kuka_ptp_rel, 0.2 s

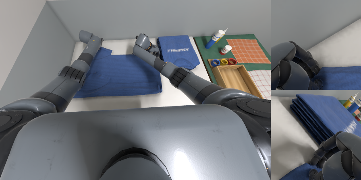R joints 44 13 -46 56 5 -94 111, 655 -174 16, 0 -2 -100, 34 -94 2, 11, tips 18 40 119, 25 64 123, 6 70 123, -15 71 121. L joints 46 17 -18 38 12 -45 29, 764 289 16, 1 0 -100, -98 -20 -1, 11, tips 18 -40 119, 25 -65 123, 6 -70 123, -15 -71 121. Torso joints 701. Base. Head -3 69. Camera 106 -3 630, 36 -2 -93, -6 -100 0

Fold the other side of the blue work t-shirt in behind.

R: PTP_REL {A1 0.07, A2 -0.19, A3 -0.06, A4 -0.23, A5 0.01, A6 0.04, A7 0.07}
R: GRIP(20.4)
R: SET_thumb({thumb_x -0.9, thumb_y -8.0, thumb_z 1.7})
R: SET_index({index_x -0.1, index_y 4.4, index_z 0.4})
R: SET_middle({middle_x 0.0, middle_y 2.2, middle_z 0.5})
R: SET_ring({ring_x -0.5, ring_y 2.0, ring_z 0.0})
L: PTP_REL {A1 -0.41, A2 0.01, A3 0.05, A4 0.72, A5 -0.23, A6 -0.34, A7 0.17}
L: GRIP(20.3)
L: SET_thumb({thumb_x -1.0, thumb_y 7.7, thumb_z 1.7})
L: SET_index({index_x -0.5, index_y -3.5, index_z 0.4})
L: SET_middle({middle_x 0.0, middle_y -1.6, middle_z 0.6})
L: SET_ring({ring_x -0.5, ring_y -2.0, ring_z 0.0})
